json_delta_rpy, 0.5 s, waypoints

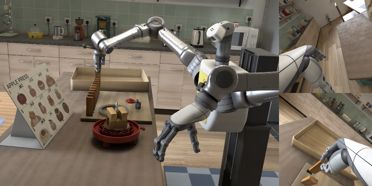R 657 -512 167, 0 0 -100, -1 -100 0, 6, tips 17 39 134, 27 61 136, 6 62 135, -11 45 62. L 343 575 212, 0 0 -100, -94 -34 0, 104, tips 9 10 133, 25 -112 135, 6 -113 135, -11 -113 131. Camera 508 1340 625, -6 -95 -31, -100 4 6

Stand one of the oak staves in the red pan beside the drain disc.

{"right": {"position": {"x": -3.6, "y": 34.1, "z": 109.8}, "rotation": {"roll": -0.3, "pitch": -0.1, "yaw": 9.7}, "grip": 0.00, "thumb": {"thumb_x": 1.8, "thumb_y": 21.7, "thumb_z": -7.9}, "index": {"index_x": -3.1, "index_y": -12.6, "index_z": -4.9}, "middle": {"middle_x": -0.5, "middle_y": -8.7, "middle_z": -4.0}, "ring": {"ring_x": 0.0, "ring_y": 0.9, "ring_z": -1.3}}, "left": {"position": {"x": 0.0, "y": 0.2, "z": -0.2}}}
